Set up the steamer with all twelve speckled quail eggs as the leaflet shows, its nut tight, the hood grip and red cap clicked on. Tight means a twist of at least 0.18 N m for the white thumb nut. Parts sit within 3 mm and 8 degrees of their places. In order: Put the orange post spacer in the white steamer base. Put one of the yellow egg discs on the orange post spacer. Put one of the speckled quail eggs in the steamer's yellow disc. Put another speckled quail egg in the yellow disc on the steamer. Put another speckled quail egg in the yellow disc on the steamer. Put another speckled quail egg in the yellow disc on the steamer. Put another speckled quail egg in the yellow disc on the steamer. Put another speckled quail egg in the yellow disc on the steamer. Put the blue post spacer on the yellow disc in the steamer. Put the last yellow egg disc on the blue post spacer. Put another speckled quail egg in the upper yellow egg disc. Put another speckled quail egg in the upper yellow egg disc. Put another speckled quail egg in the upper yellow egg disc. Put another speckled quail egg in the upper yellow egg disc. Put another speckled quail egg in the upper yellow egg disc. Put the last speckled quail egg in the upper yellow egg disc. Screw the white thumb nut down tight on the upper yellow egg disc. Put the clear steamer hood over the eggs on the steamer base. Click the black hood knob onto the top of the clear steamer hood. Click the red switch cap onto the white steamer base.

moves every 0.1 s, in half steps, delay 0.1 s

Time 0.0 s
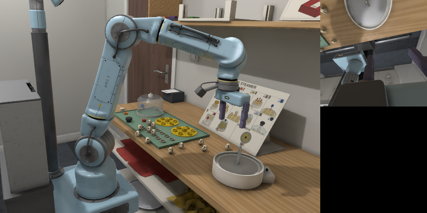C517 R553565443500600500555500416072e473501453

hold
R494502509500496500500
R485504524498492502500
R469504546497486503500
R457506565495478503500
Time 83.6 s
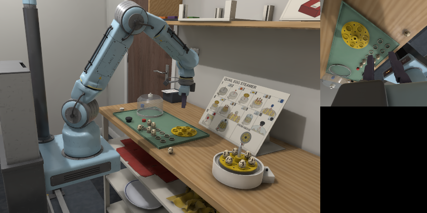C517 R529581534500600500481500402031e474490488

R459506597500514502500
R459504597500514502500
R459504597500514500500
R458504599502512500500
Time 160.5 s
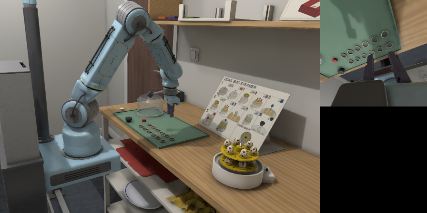C517 R512595539500600500530500404031e475491490

R436514585500488500500
R434514586500488500500
R437514587500490502500
R438514585502490502500e511518559
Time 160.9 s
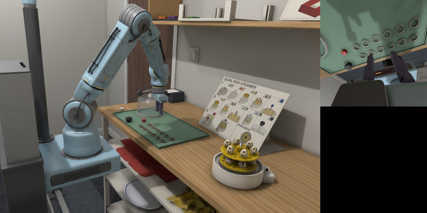C517 R497599560500600499539499408035e477493506

R436514585502488500500e509520561
R436514585500488500500
R438514585500488500500
R440514584500490500500
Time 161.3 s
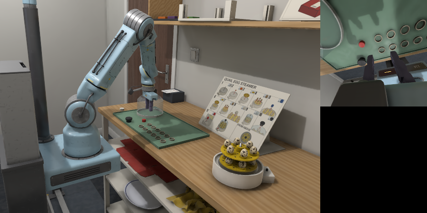C517 R485601577500600500546500411035e478496517

R436514585500490500500
R438514585500488500500e495532571
R438514585500488500500
R436514585502488502500
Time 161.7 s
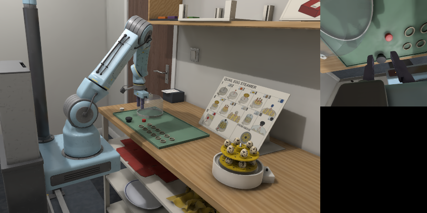C517 R472605595500600499553499415035e476502533

R434514586502488502500
R438514583500490500500
R440516584500490500500e475544573
R438514585502488500500e472548571
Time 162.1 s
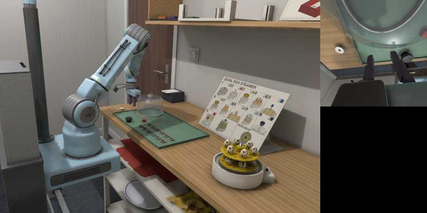C517 R458608614500600500560500420035e472510549

R440514582502488500500e468548568
R441518580500490500500e463550565
R448524572500490500500e464550559
R465530546
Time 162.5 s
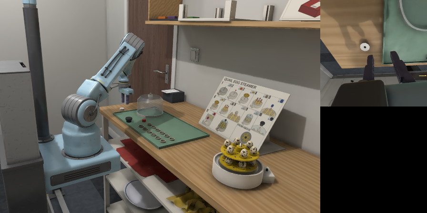C517 R445611632500600499567500426035e465521564

R484532520
R499520504
hold
R500500500
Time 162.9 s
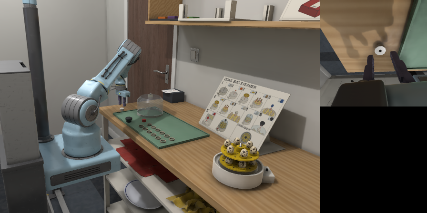C517 R440617639500600500569500427035e461527571

hold
R500502500
R500514498
R498528498
R498532500
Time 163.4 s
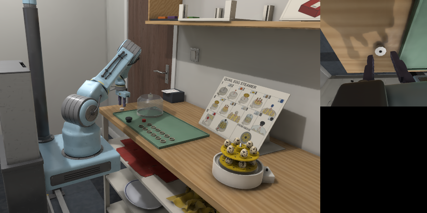C517 R440618639500600500569500427035e462528571

R500526500500500500493
R503516497
R505504495
hold
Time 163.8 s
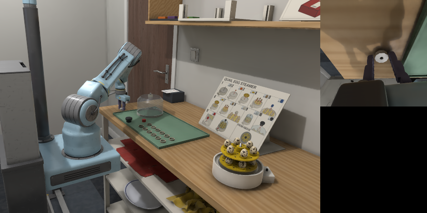C517 R440624639500600500569500427028e462531572

hold
hold
R500500500500500500492
hold
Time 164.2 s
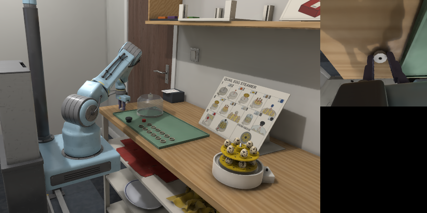C517 R441624638500600500569500427028e462530572

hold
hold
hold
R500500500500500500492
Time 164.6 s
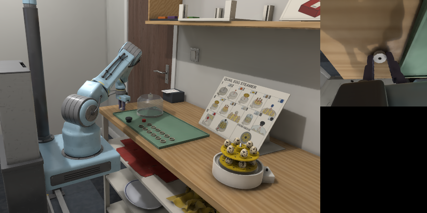C517 R441623638500600500569500427026e462530572

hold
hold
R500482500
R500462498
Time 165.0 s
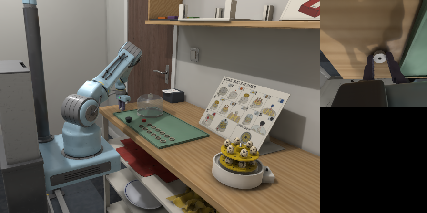C517 R441622638500600500569500427026e462529572

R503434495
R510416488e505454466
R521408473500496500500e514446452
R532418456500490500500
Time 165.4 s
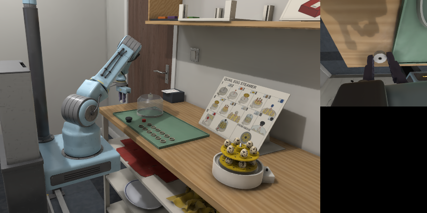C517 R442608636500600500569500427027e462523567

R544434439500482500500
R555454425500476500500
R560476420500474500500
R560488418500476500500
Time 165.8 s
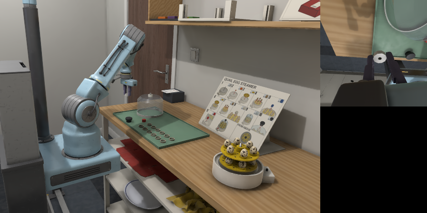C517 R454595620500600501580500440026e469508548

R562492415498476500500e537470423
R562492415498478500500e535474423
R564494415500478500500e528474422
R562494415500476500500e522474424
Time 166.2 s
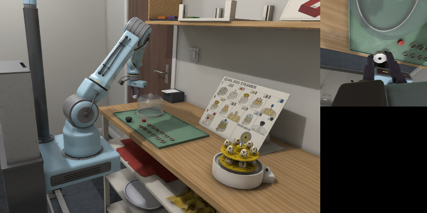C517 R467593601500600500589500455026e476501531

R562494417500476500500e518476422
R564494415500478500500e516478421
R560494416500478500500e512482424
R562494415500476500500e508484423
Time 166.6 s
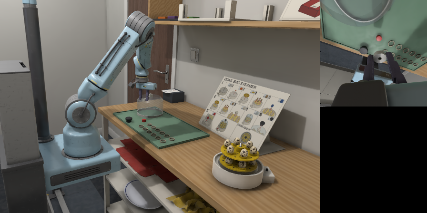C517 R479592584500600500595500469026e479497518

R564492415500476500500e504488423
R563492413498478500500e502490424
R562494415498478498500e503492426
R564494415500478498500
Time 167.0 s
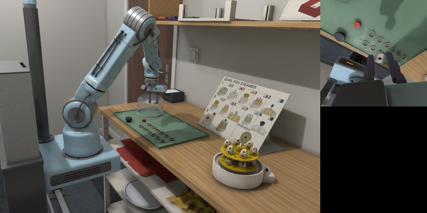C517 R492591566500600500599500486026e480494501

R562494415500478500500
R563494413500476500500
R562494417500476500500
R564494415500476500500e502508432
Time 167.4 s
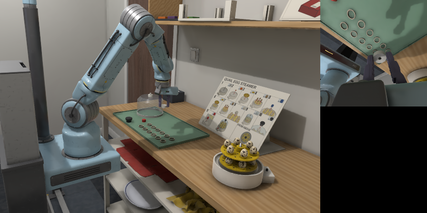C517 R506589547500600500600500504026e480493486

R563494413500478500500e502512432
R563494413500478500500e501512436
R562494415500476498500e500514441
R564494415500476498500
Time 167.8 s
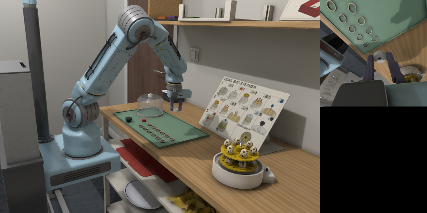C517 R521588526500600500597500523026e480496468

R564494415500476500500
R562494415500478500500
R562494415500478500500
R563494413500476500500e506526454
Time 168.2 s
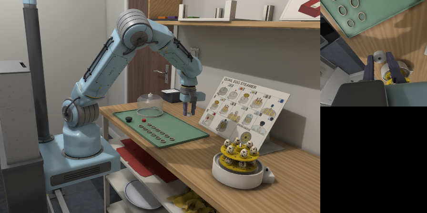C517 R532587509500600500593500538026e480499460

R562494415500476500500e509528455
R562494415498478498500e510528461
R564494415498478498500
R562494415500476500500
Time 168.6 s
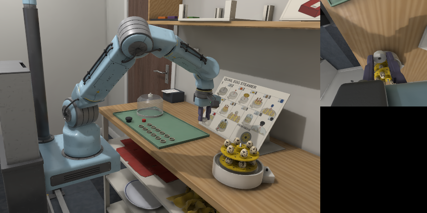C517 R546585490500600500585500553026e481505450

R562494415500476500500
R562494415500478500500
R564494415500476500500e524538477
R562496415500476498500e526540480
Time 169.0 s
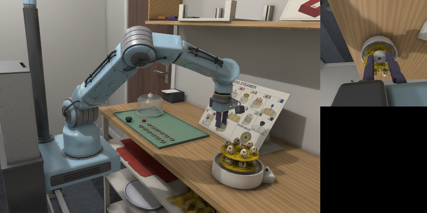C517 R559584472499600500574500567026e485512445

R558500418500478498500e530540485
R552504429500480500500e531540491
R535518454498486500500
R516528480
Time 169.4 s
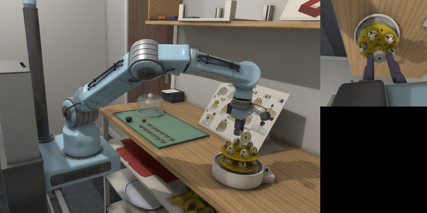C517 R571585455499600500562500578026e492522441

R505520495
hold
hold
hold
R500502500
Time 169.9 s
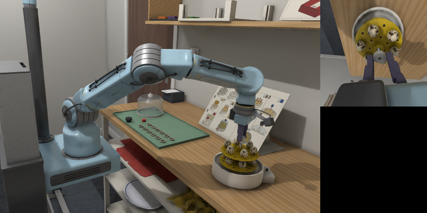C517 R572587454500600500562501579026e493523441

R500506500
R500510500
R502512500
R502512500
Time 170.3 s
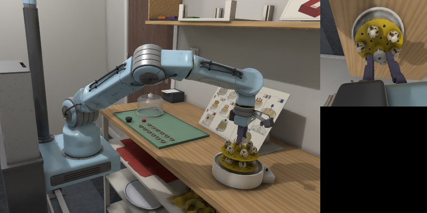C517 R572589454500600500562501579026e493524440

R500512500
R498512500
R500512500
R500512500
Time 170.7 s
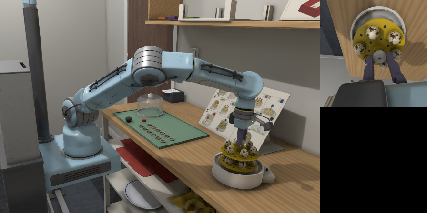C517 R572591454500600500562500579026e494525440

R500508500
hold
hold
R497506503500528500500
R495506505500560500500
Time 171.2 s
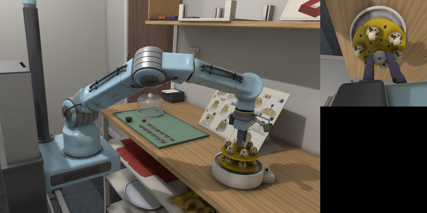C517 R572592454500600500564500577026e494525440

R494506509500586502500e498474529
R495508513500600502500e503454561
R497508513500604502500e504456567
R499504513500604502504
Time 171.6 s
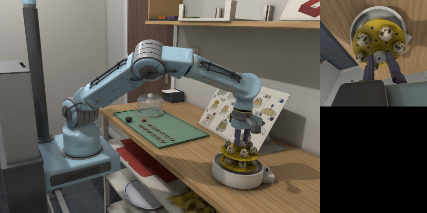C517 R571593456500600500598500522025e494517450

R501504512500602502500
R503504512498604502500
R504504511498604502504
R506504511500608502500
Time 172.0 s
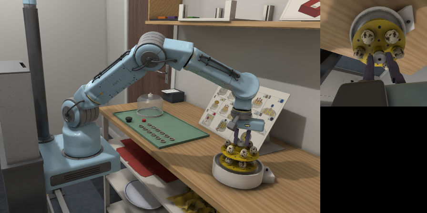C517 R572592458500600500590500457025e495515455

R508506509500608502500
R509506506500610502500e513504524
R511506506500614502500e515506523
R513506501500612502500
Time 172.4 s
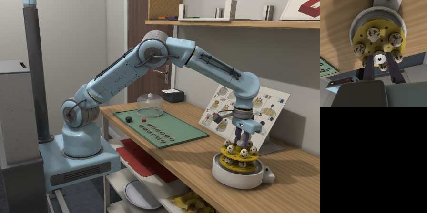C517 R574592459501600500521500402025e497514463

R512506499500614502500
R512506497500614502500
R511506494500614502500
R509506492502612502500
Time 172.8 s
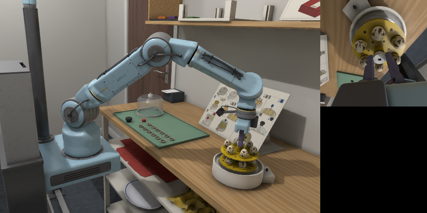C517 R576592459500600499449500414025e500515468

R506506491502614502500e512508516
R504506489500612502500e510506516
R502506489500614500500e508504519
R499508488500614500500
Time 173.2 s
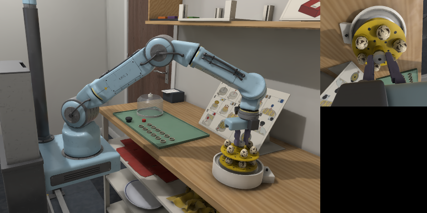C517 R578592456500600500401500490025e502516473

R497508488500614502500
R494508489500614502500
R492508491500614500500
R490508492500612500500
